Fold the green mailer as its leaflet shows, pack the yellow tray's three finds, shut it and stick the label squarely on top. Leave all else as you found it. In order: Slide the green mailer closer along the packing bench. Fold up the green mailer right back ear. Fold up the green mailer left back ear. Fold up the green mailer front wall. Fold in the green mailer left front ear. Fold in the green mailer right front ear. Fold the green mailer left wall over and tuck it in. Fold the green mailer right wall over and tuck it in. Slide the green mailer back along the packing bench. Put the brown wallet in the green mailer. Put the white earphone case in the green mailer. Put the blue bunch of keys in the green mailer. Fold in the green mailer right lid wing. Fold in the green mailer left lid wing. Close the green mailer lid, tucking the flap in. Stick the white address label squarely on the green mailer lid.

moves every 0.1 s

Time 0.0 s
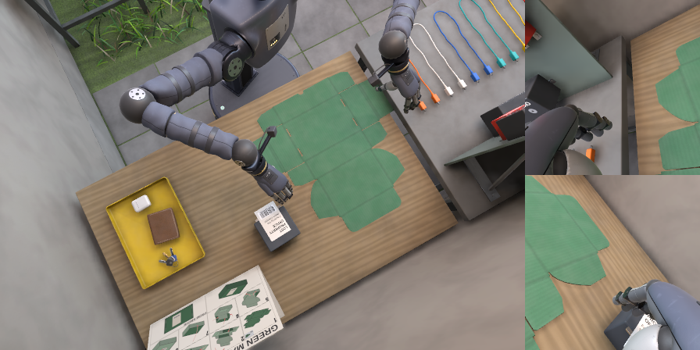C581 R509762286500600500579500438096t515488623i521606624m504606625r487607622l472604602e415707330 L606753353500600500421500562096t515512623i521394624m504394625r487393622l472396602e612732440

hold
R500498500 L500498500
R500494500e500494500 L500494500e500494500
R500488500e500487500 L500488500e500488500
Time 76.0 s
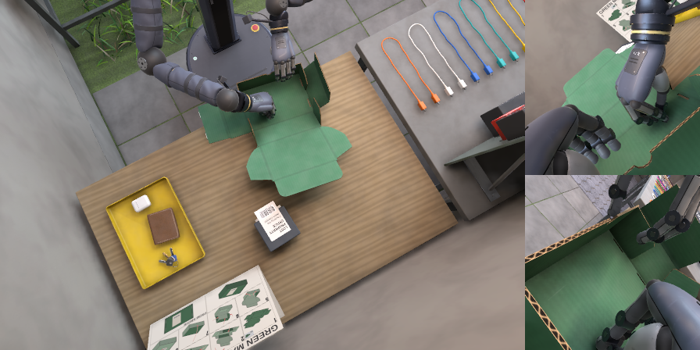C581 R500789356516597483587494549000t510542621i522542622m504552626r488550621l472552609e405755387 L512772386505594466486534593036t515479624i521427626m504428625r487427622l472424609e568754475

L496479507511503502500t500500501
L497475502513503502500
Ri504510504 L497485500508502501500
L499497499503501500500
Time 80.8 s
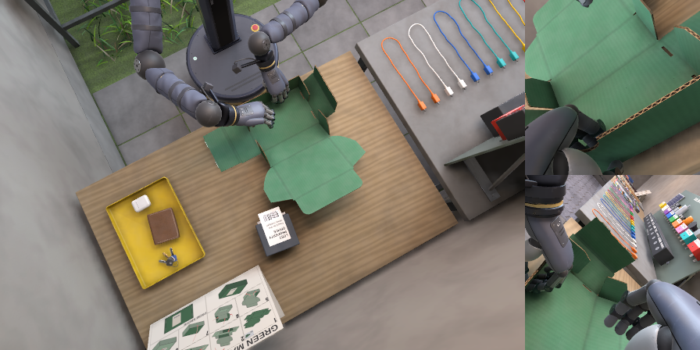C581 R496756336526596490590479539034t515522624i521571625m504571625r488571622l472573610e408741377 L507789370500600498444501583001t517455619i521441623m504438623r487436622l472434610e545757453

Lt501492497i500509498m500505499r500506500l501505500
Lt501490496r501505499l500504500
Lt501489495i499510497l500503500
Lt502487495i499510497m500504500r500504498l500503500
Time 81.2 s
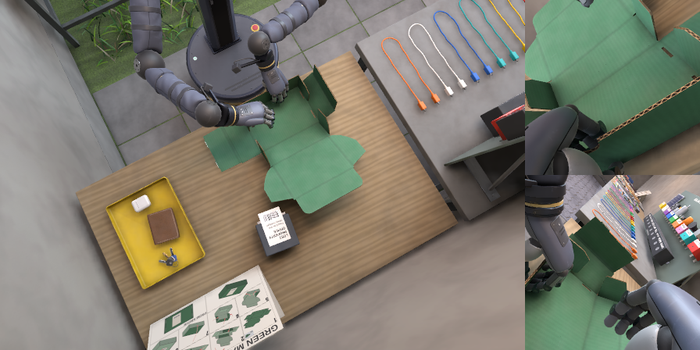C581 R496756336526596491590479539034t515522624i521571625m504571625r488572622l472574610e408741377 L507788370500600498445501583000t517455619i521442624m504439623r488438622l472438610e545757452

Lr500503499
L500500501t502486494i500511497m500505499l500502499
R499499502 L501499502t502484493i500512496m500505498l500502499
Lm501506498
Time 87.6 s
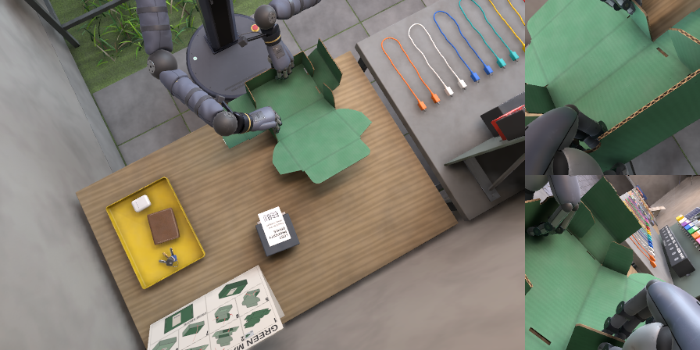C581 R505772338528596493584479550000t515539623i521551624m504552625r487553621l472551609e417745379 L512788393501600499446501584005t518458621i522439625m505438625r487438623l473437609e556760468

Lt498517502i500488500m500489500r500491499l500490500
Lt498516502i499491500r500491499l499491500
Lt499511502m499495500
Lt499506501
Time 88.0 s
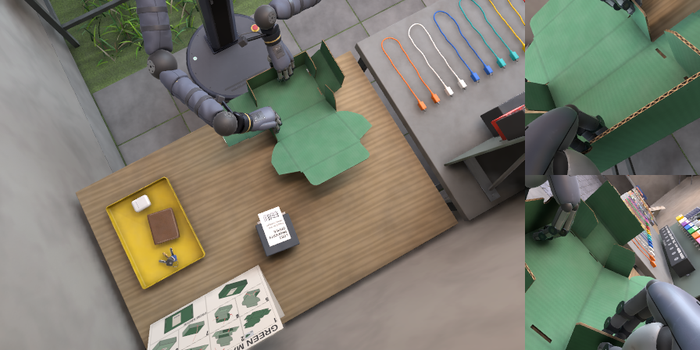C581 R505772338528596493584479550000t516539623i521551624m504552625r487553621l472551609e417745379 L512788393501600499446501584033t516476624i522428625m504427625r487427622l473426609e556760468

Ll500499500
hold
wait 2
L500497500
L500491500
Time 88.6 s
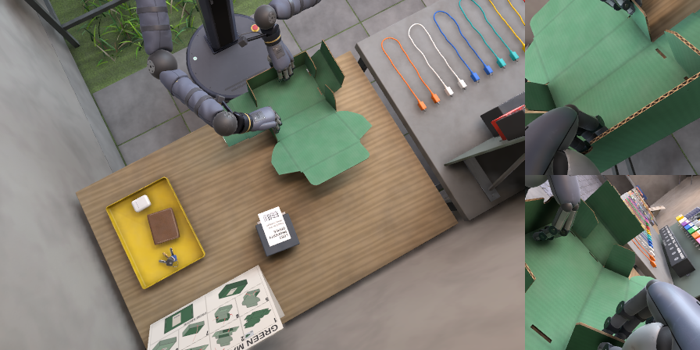C581 R505772338528596493584479550000t516539623i521551624m504552625r487553621l472551609e417745379 L512788393501600499446501584036t515478624i522428625m504427625r487427621l473425609e556760468

L500476500t500508500i499492500m500492500r500493500l500492500e503492490
L500456500e503486481
L500444496500501500500i500494500r500494500e501482474
L500443490500503500500e499479470
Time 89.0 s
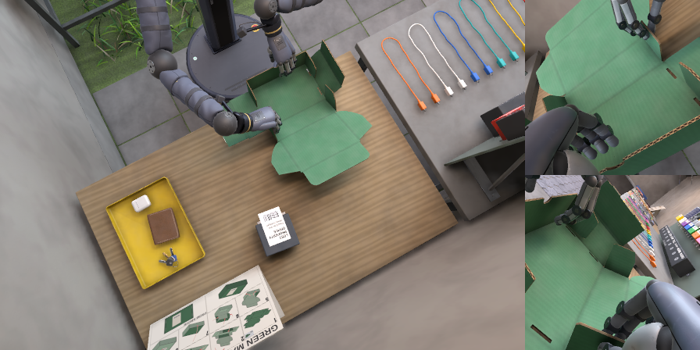C581 R505772338528596493584479550000t516539623i521551624m504552625r487553621l472551609e417745379 L512775393500600499446501584049t515485624i521421625m504420625r487420621l473418609e557755461

L499456476500508500500t500501500
R501499500 L498477457500515500500
Rt501516494r501496498 L498500447500517500500
L499518449500516500500
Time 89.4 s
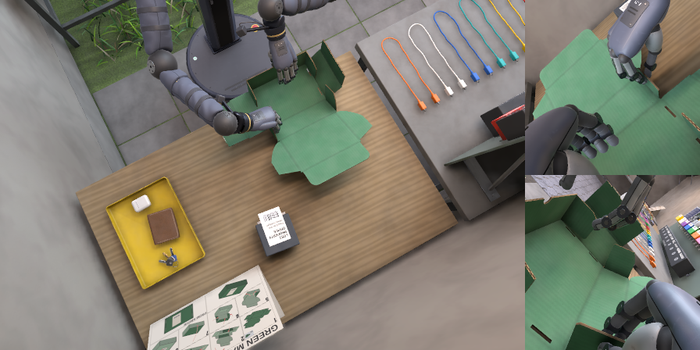C581 R505772338528596493584479550000t516539623i521551624m504552625r487553621l472551609e417745379 L511761377500600499462501593052t515486624i521420625m504419625r487419621l473417609e556747451

L499535464499512500500
L500550483499506500500
L500555497499502500500e498518517
L500550501e499516516
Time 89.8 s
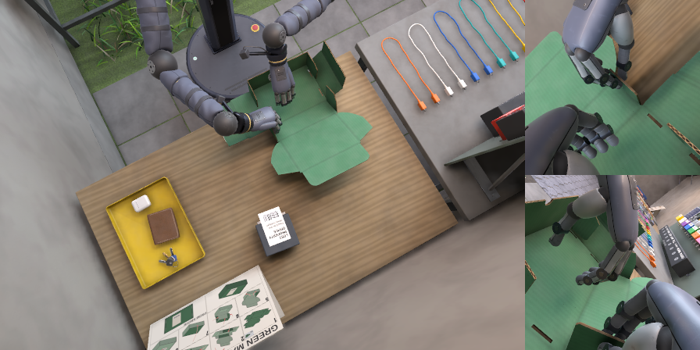C581 R505772338528596493584479550000t516539623i521551624m504552624r487552621l472551609e417745379 L511778367500600499473501596052t515486624i521420625m504419625r487419621l473417609e554751453

L500541501
L500534501
L500523501
L501518503
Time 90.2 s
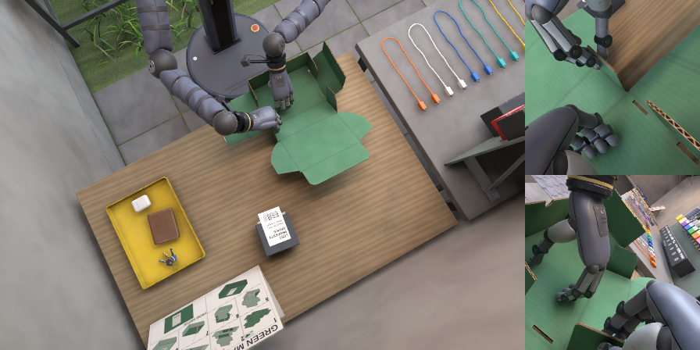C581 R505772339528596493584479550000t516538623i521551624m504552624r487552621l472551609e417745379 L511789367500600498473502596054t514488624i521420625m504419625r487419621l473417609e553754456

Rr501498499
L501518502t502499501m500501500
R500499498 Lt502498501
hold
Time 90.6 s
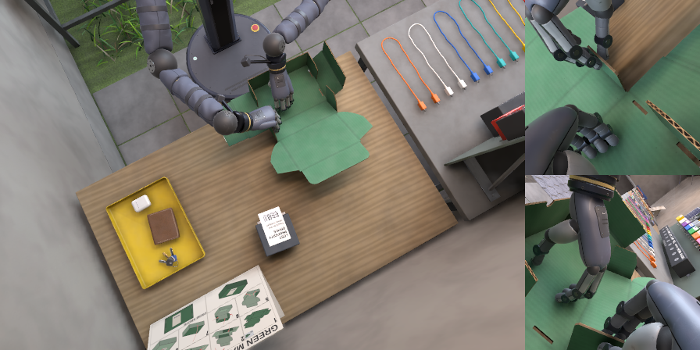C581 R505772339528596493584479550000t516538624i521551624m504552624r488552621l472551609e417745379 L511789367499600499473501596054t514488624i521420625m504419625r487419621l473417609e552754456

R499499500500502500500 L501518503499500500500
R498499504499506500500 L501518503499500502500t503497502m501501501
R495500510498507499500 L501518503499500503500m501501501
R492501515 L501518503499499503500
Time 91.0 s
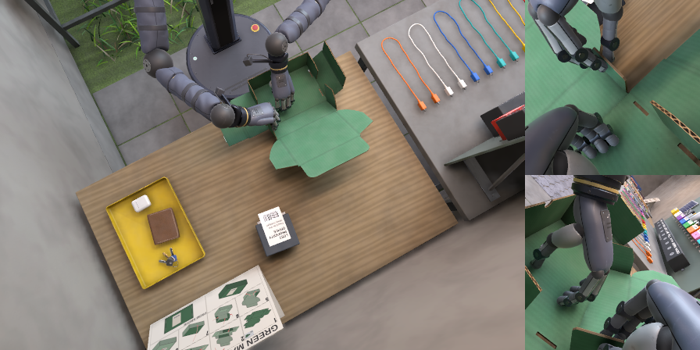C581 R503772342528595489587479545000t515538624i521551624m504552624r488553621l472551609e413748381 L511789367495600498474501596053t514488625i521420625m504420625r487419621l473417609e553755457

R491503517499501500500 L501519503498499504500t503496501
R491506517498501502500 L501519503498500504500t502497500i500502500m500501500
R492508517498501504500 L501519503498500504500t502492499i500504500m500502500
R492511516498500506500 L501519503499500504500t502490499i500505500
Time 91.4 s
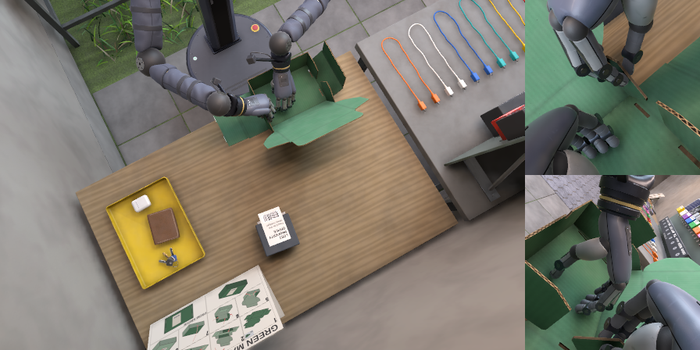C581 R500774349525596485588484545000t513538624i521551624m504552624r488554621l472551609e406752384 L511789367489599495474502596052t514488624i521423625m504420625r487419621l473417609e554756459

R493513514498500506500 L500519503499499503500t502491499i500503500
R494514512498500506500t506517494r500497499 Lt501493500i500499500
R495514509499500505500 L500519502500500501500t502494500m500502501
R496515506500500504500 Lt502496500i500497500
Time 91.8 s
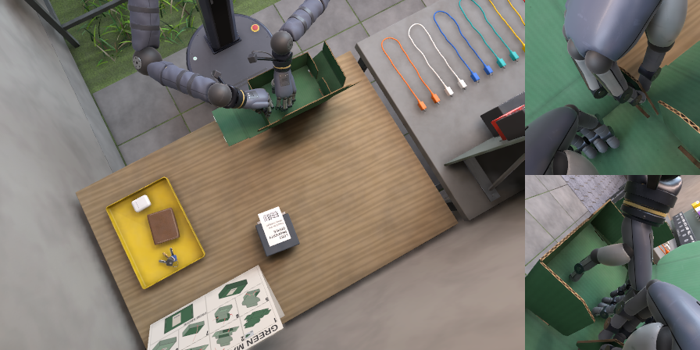C581 R497777354520596480589491545000t513538624i521551624m504552625r488553621l471550609e402753386 L511789367487599494474502596052t514488624i521423625m504419625r487419621l473417609e555756460

R499518504l502499500 Lm500502501
R503521502 Lt501497500
R506522500503500504500 Li500499500m500501501
R509521499503500506500 Lt502498501
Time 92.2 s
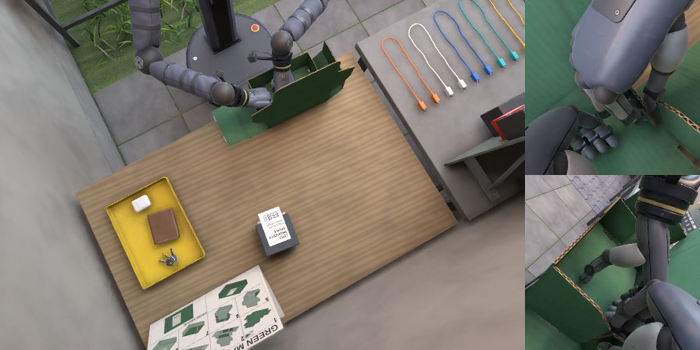C581 R499782356517597481589493546000t516539624i522552625m504551624r488551620l473550609e403754387 L511789367487599494474503596053t513488624i521421625m503419625r487419621l473417609e555756460

R508523498503500506500i498489496m500497499
R505525498
R501524498
R500520498 Lt502497500
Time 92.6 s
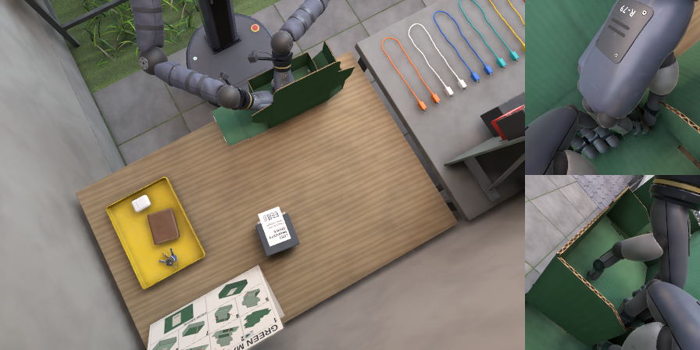C581 R500788357514597482589496545000t517540623i520553625m504551624r488551620l474550609e406755387 L511789367487599494474502596053t513488624i521421625m503419625r487419621l473417609e555756460

R500516497t500514495i500487494l499500500 Lt502496500
R500513497501500502500i500488495
hold
R499513497 Lt502497501
Lt502498501
L500514501
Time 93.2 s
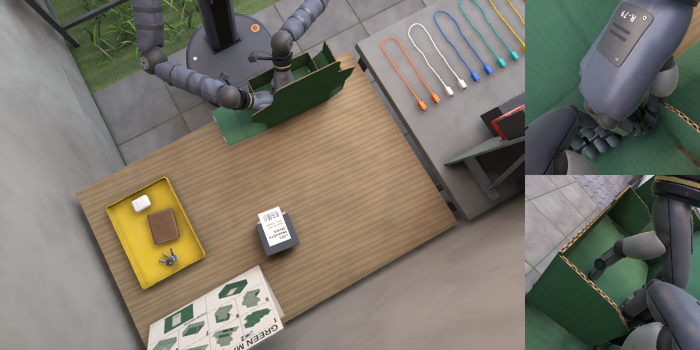C581 R500789357514597482589496545000t517540623i519553625m504551624r488551620l473550609e406755388 L511789367487599494474503596053t513487624i521421625m503418625r487419621l473417609e555756460

Rt499514494i501489495m500499499 L500505501
Rt500517493i501491496m500498499 L503488503t501499500i500499500
L509466507t501503500i500497500m501500500r500498500l500498500e514487499
L514448510t500505500i500495500m500496500r500496500l500496500e520480497
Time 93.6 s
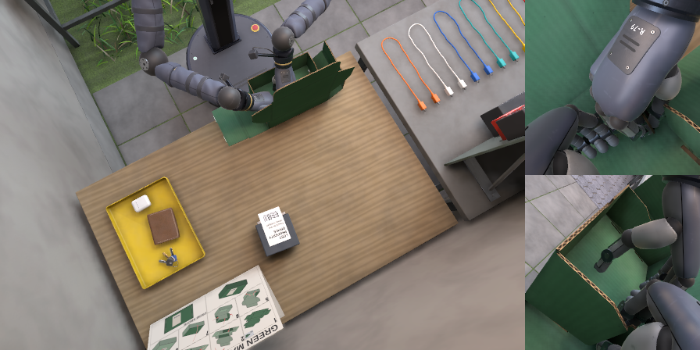C581 R501789356514598483589495545000t519540623i521553625m504551624r488551620l473550609e406755388 L512782369487599495473502596052t515486624i521420625m504419625r487419621l473416609e558754460

L515444512t500506500i500495500r500495500l501499501
L518449515499501498500t500507500i500493500m500494500r500494500l501497500
L525455520496503496500t500507500i500493500m500494500r500493500l500497500
L531462526493505494500m500495500l500496499
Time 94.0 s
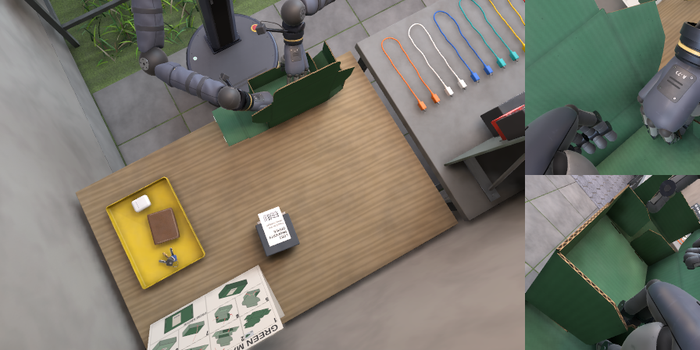C581 R501789356514598483589495545000t519541623i521553625m504551624r488551620l473550609e406755388 L520760376490599491475506597068t515494625i521411626m504412625r487411622l473412609e567746462

L536467530491507492500r500498500l499496499
L539473531490507491500
L541478531490506491500l499497499e533483554
L545486530490504494500
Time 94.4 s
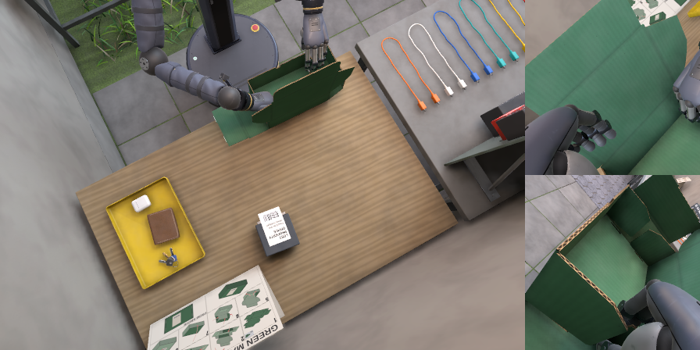C581 R501789356514598483589495545000t519541623i521553625m504551624r488551620l473550609e406755388 L537747390501597477486523596072t515497624i521409625m504410625r487409622l472408608e580740480

L549495529491502497500
L551504527491500498500
L550511525490499499500
L541524519491496499500
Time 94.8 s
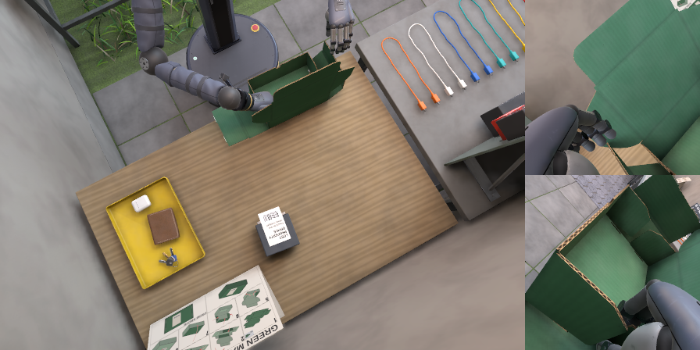C581 R501789356514598483589496545000t519540623i521553625m504551624r488551620l473550609e406755388 L558747402504593463488537592073t515497624i521409625m504409625r487409622l472408608e587731512

L527541509493493498500
L515554501494491498500
L509559498494489499500
L505547498496491499500
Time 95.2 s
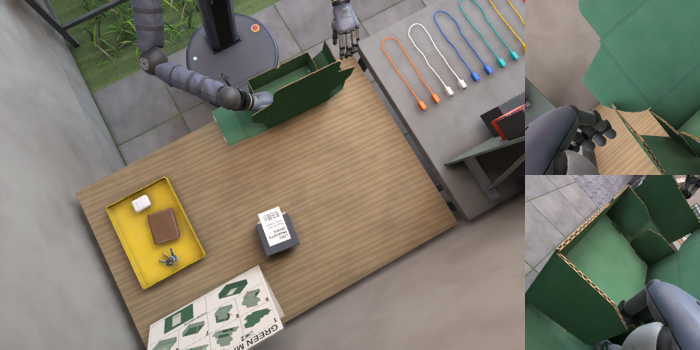C581 R501789356514598483589495545000t519540623i521553625m504551624r488551620l473550609e406755388 L566767404511588455478547586073t515497624i521409625m504409625r487409622l472407608e581739523

L502524499
L501506498
hold
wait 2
L501501498
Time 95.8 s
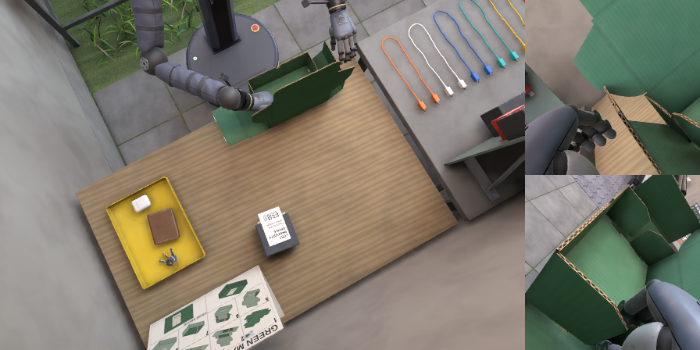C581 R501789356514598483589496545000t519540623i521553625m504551624r488551620l473550609e406755388 L567773404514588454475548584073t515497624i521409625m504409625r487409622l472408608e578744524

L501501497
L501501496
hold
hold
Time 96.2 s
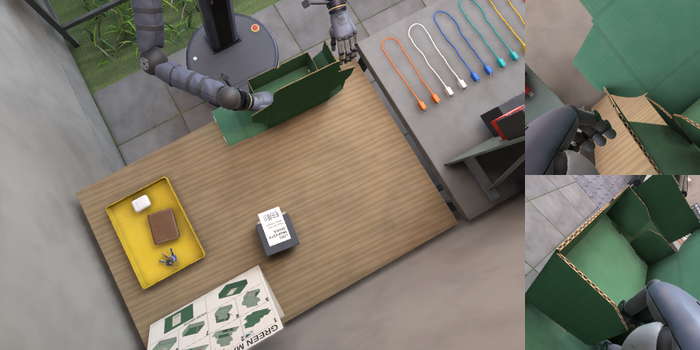C581 R501789356514598483589496545000t519540623i521553625m504551624r488551620l473550609e406755388 L567773404514588454475548584073t515497624i521409625m504409625r487409622l472408608e578744524

hold
hold
Le494508502
Le488516503
Le486518503
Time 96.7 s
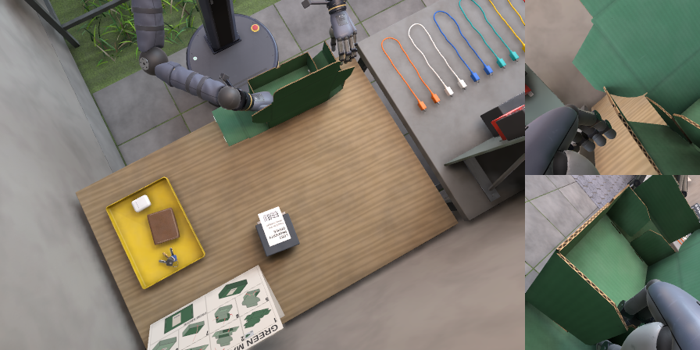C581 R501789356514598483589495545000t519540623i521553625m504551624r488551620l473550609e406755388 L567773404514588454475548584073t515497624i521409625m504409625r487409622l472408608e576747524

hold
hold
R499515499 L490506492499498500500
R499516499t500524489i499486494m501495497 L480510487498496500500
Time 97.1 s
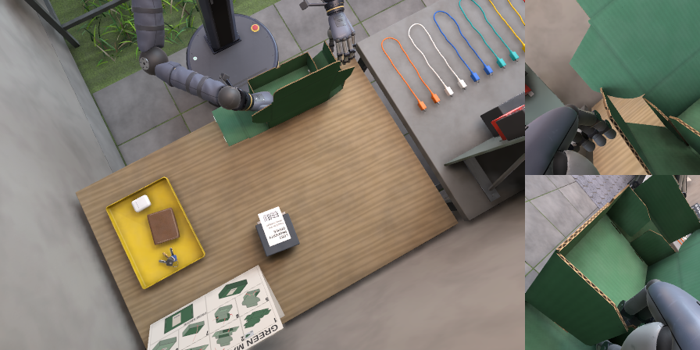C581 R501789356514597482589496545000t519540623i521553625m504551624r488551620l473550609e406755388 L564774402514587453474549583073t515497624i521409625m504409625r487409622l472408608e572752523

Rt500526488i499485494r500499500 L476507485498495499500
Rt500526487m501495497 L478499487498495499500
Ri498485493 L479492488
L480489488
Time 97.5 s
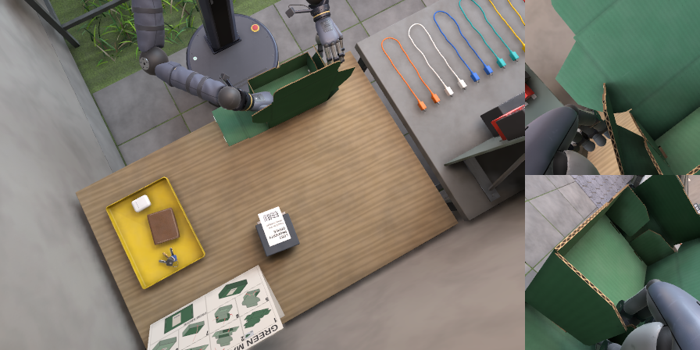C581 R501789356514597483589495545000t519541623i522553625m505551624r488550620l473550609e407755388 L555772397518586452469551580073t515497624i521409625m504409625r487409622l472408608e563763516

L482488486499502500500
L483490485499505499500
R498516499 L489495484500514498500
L495499485500522497500t503499500
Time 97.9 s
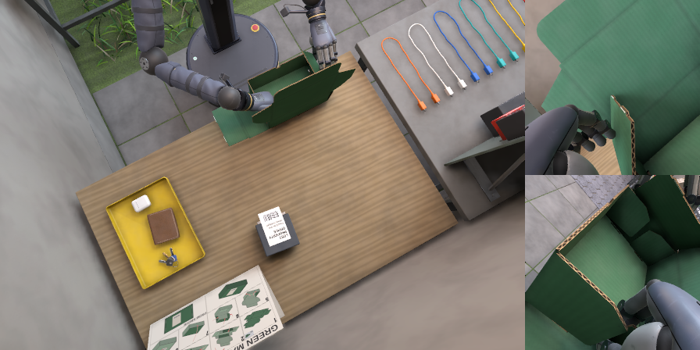C581 R501789356514598483589495545000t519541623i522553625m505551624r488550620l473550609e407755388 L549768392513585449483553583074t513499624i521409625m504409625r487409622l472407608e564764509

L501501490500516498500t504498500
hold
hold
hold
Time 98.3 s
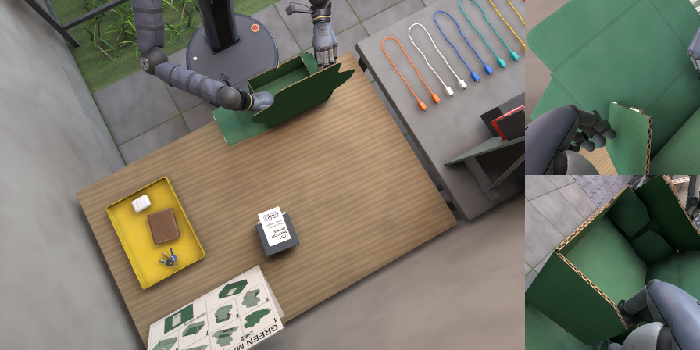C581 R501789356514598483589495545000t519541623i522554625m505551624r488550620l473550609e407755388 L549768390509585448491553584074t515498624i521409625m504409625r487409622l472407608e570758510

L498503492502514497500t502498501
L497504486502527494500t501497501r500501500l500501500
L499504485502530492500i500502500m500501500
L499504488502528492500t500496500
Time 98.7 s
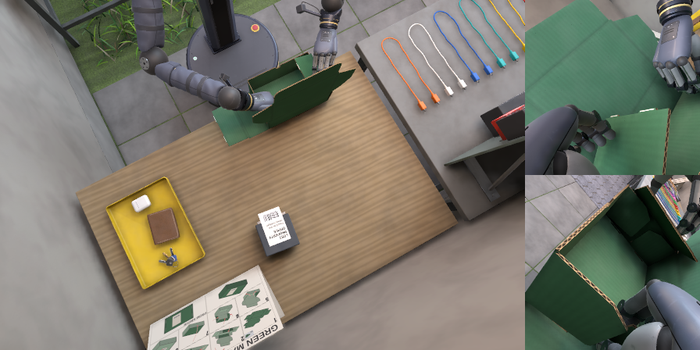C581 R501789356514598483589495545000t519541623i522554625m505551624r488550620l473550609e407755388 L547769386499586448527550582072t515497625i520410625m504410625r487410622l473411609e581744506

L499503490501524492500t500489500i500505500m500503500r500505500l500502500
L500503492501519493500t501482499i500508500m500504499
L499504494501517493500t501483499i501508500m500504499
L499504494501516492500t501488499i501508500m500505500r500502500l499498499
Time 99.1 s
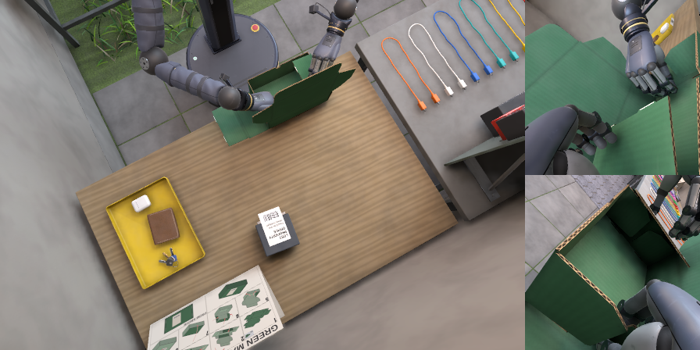C581 R501789356514597483589495545000t519541623i522554625m505551624r488550620l473550609e407755388 L547770384495586450554545571057t514487624i520416625m504414625r487414622l474416611e590725498

L499505492501518490500t501491499m500505500r500507500l499503499e502489483
L496507491501522486500t501496500r500507500l499504499e495510483
L494507492500521487500t501500500i500502500m500501500e494514485
Rr500499500 L494505496500513493500t501501500i501500500l499500499
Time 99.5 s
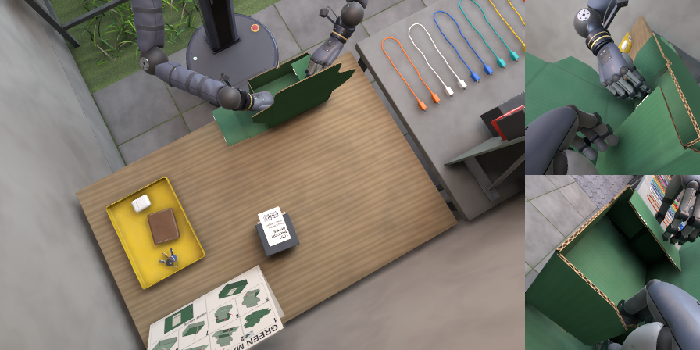C581 R501789356514597483589495545000t519541623i522554625m505551624r488550620l473550609e407755388 L547771382497587450577533554054t515487624i520419625m504418625r487421622l473420610e590725491

Li500498500
Lt500499500m500499500
Rr500499500 Lt500499500
hold
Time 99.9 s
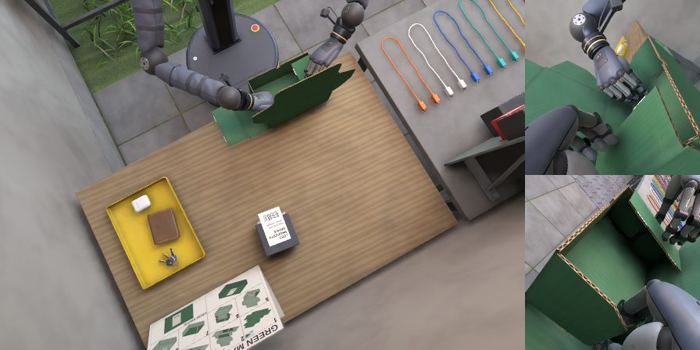C581 R501789356514597483589495545000t519541623i522554625m505551624r488549620l473550609e407755388 L546771382497587450579533552056t515489624i520418625m504417625r487421622l472420609e590725491

L498506497501503496500t501500500
L499510495501508488500i501499500m500499500r500498500l500497500
L499513493501509482500t500499500i501500500m500501500r500497500
L500516493502505480500i501501500r500497500l500497500
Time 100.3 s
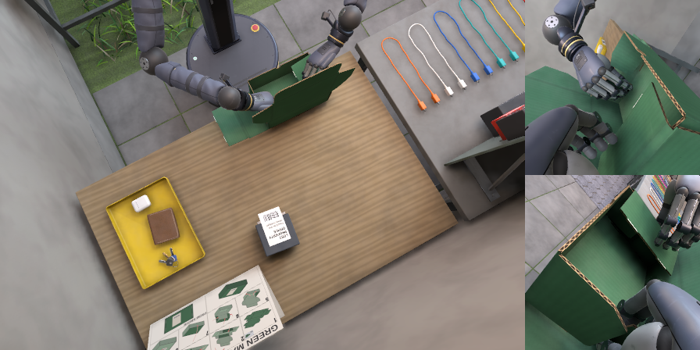C581 R501789356514597483589495545000t519541623i522554625m505551624r488549621l473550609e407755388 L546774380508586451588517545057t515489624i521417625m504417625r487419622l472417609e589724487

L502518493502501482500t500497500m500500501r500503500l500503500
L504518493501500486500t501489499i500506500m500502500
L505516494500500491500t500492500i500505500m500501500
L505513496500500495500t500493500i500505500m500502500r500502500l500502500
